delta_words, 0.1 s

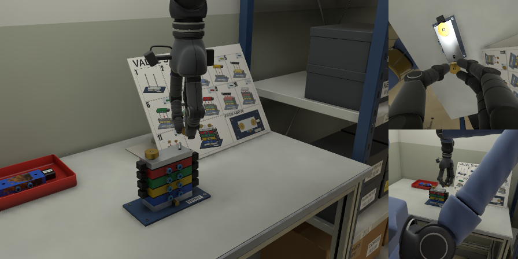R -12 259 699, -1 100 0, -26 0 97, 14, tips 0 -19 176, 15 17 178, -15 18 178. Base. Camera 427, 0 36 93, 100 0 0

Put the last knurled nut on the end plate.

R left 3 down 1 near 1 close 14t500513495i500490496m500490496 B500500500
